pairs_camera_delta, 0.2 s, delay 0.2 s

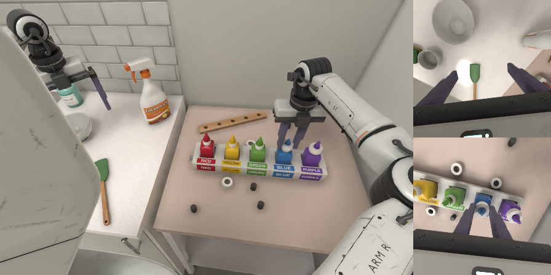R 257 20 697, 5 65 76, 100 0 -7, 37. L -372 -71 670, 5 65 76, 84 -44 32, 128. Base. Camera 1538, -6 -65 -76

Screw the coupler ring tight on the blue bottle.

R: position x=+0 y=+0 z=+0 rotation rx=+0.4 ry=+4.1 rz=+4.7 grip=-14 | L: position x=+0 y=+0 z=+0 | base forward=+0 left=+0 turn_left=+0.0
